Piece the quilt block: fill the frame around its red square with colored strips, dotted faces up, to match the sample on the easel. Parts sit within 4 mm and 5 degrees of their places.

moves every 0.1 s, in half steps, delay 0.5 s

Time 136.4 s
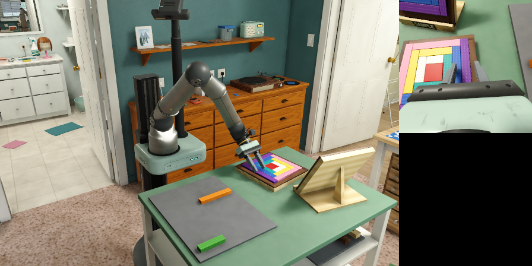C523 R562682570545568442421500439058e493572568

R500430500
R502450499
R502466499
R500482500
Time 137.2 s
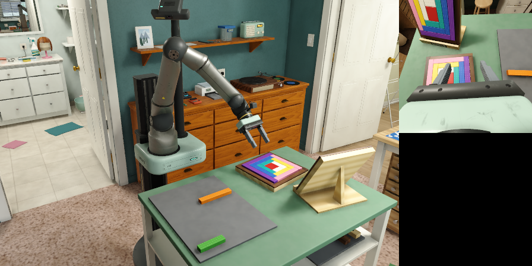C523 R562651570545568442421500439070e470551588

hold
hold
hold
hold
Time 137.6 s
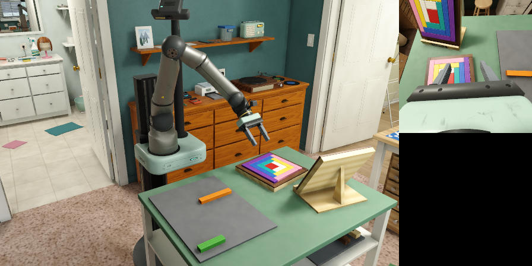C523 R562650570545568442421500439070e469550590

hold
hold
hold
hold
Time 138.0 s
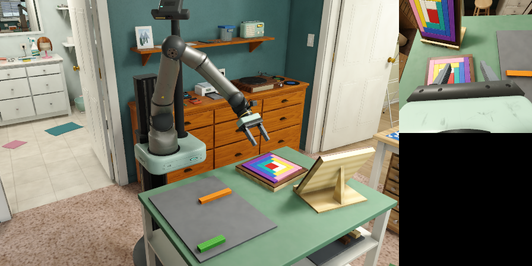C523 R562650570545568442421500439070e469550590

hold
hold
hold
hold
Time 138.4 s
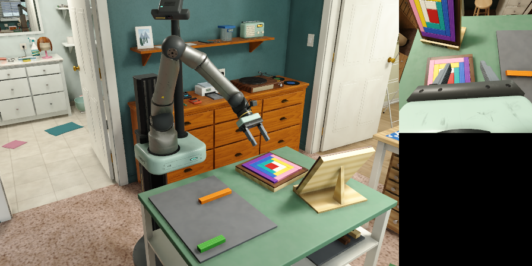C523 R562650570545568442421500439070e469550590

done
